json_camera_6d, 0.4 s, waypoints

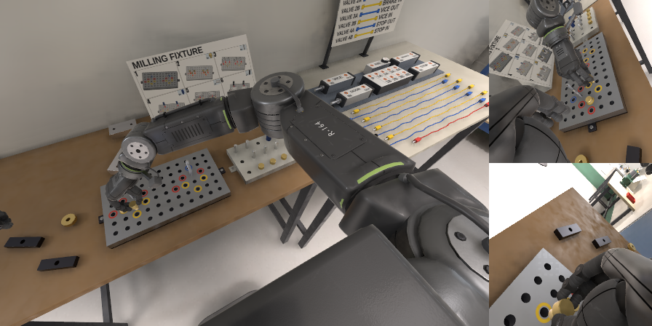R -294 108 551, 1 62 79, -89 36 -27, 12, tips 13 27 104, 20 51 105, 5 52 105, -9 36 47, -18 35 43. L -470 141 359, -1 61 79, -62 62 -48, 81, tips 13 10 103, 18 -89 104, 3 -90 105, -11 -90 102, -24 -88 86. Base. Camera 581, 0 -61 -79
{"right": {"position": [-0.294, 0.108, 0.551], "rotation": [0.451, 0.702, -0.551, -0.893, 0.359, -0.273], "gripper": 0.012, "thumb": [0.013, 0.027, 0.104], "index": [0.020, 0.051, 0.105], "middle": [0.005, 0.052, 0.105], "ring": [-0.009, 0.036, 0.047], "little": [-0.018, 0.035, 0.043]}, "left": {"position": [-0.470, 0.141, 0.359], "rotation": [0.785, 0.495, -0.373, -0.620, 0.619, -0.482], "gripper": 0.081, "thumb": [0.013, 0.010, 0.103], "index": [0.018, -0.089, 0.104], "middle": [0.003, -0.090, 0.105], "ring": [-0.011, -0.090, 0.102], "little": [-0.024, -0.088, 0.086]}, "base": [0.000, 0.000, 0.000]}

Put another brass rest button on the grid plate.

{"right": {"position": [-0.303, 0.125, 0.564], "rotation": [0.451, 0.705, -0.547, -0.892, 0.355, -0.278], "gripper": 0.000, "thumb": [0.013, 0.040, 0.100], "index": [0.018, 0.045, 0.103], "middle": [0.005, 0.044, 0.102], "ring": [-0.009, 0.036, 0.047], "little": [-0.018, 0.035, 0.043]}, "left": {"position": [-0.469, 0.140, 0.360], "rotation": [0.784, 0.495, -0.374, -0.620, 0.618, -0.483], "gripper": 0.081, "thumb": [0.013, 0.010, 0.103], "index": [0.018, -0.089, 0.104], "middle": [0.003, -0.090, 0.105], "ring": [-0.011, -0.090, 0.102], "little": [-0.024, -0.088, 0.086]}, "base": [0.000, 0.000, 0.000]}
